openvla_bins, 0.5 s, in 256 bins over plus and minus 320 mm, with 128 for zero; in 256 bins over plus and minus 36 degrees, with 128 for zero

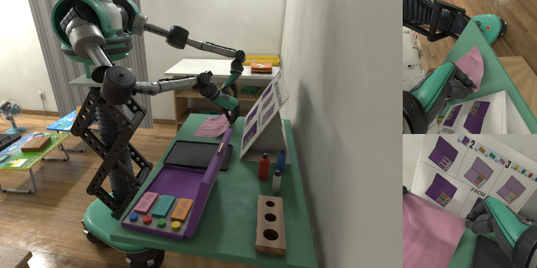R 128 -69 1158, 15 75 64, 97 0 -22, 0, tips 13 40 125, 20 49 125, 4 49 126, -13 47 122, -28 49 109. L 164 -159 1341, 35 94 1, 93 -35 -11, 0, tips 9 -43 124, 20 -47 125, 4 -53 127, -13 -47 122, -27 -49 110. Base. Camera 1358, -2 -90 -45

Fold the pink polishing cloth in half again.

118 131 133 119 150 100 0 128 128 128 128 128 128 128 128 128 128 128 128 128 128 128 121 132 132 131 144 111 0 128 128 128 128 128 128 128 128 128 128 128 128 128 128 128 128 128 128
